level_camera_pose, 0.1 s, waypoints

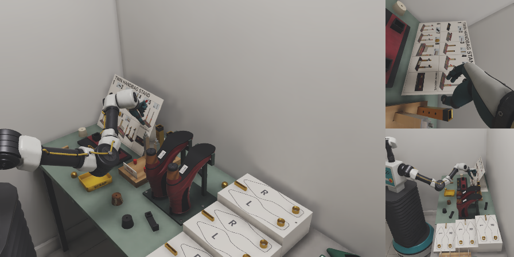R -240 875 1517, 37 91 19, -27 -10 96, 44, tips 15 17 124, 24 76 125, 6 76 125, -10 40 66, -21 39 60. Base. Camera 1076, 0 52 85, 100 0 0
R440719629537591519473490596044t500500500i500500500m500500500r500500500l500500500 B500500500

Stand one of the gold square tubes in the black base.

R450713625541587528452494587044
